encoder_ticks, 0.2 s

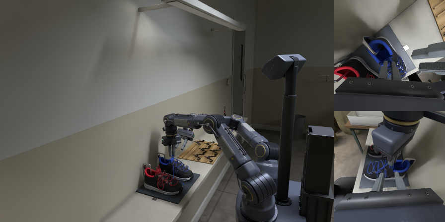R joints 38 61 79 77 -36 66 -65, 568 -82 165, 8 77 -64, 99 1 14, 30. L joints -39 60 -33 47 9 85 -22, 585 -9 140, 0 1 -100, -64 -77 -1, 10. Torso joints 471. Base. Camera -37 1133 719, 48 -85 -23, -87 -48 -4
2479,2743,2946,2926,1637,2798,1306,30,1602,2730,1672,2586,2149,3012,1799,10,471,0,0,2048

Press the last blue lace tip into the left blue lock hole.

2479,2744,2946,2926,1637,2798,1306,30,1602,2726,1672,2580,2148,3021,1799,19,471,0,0,2048
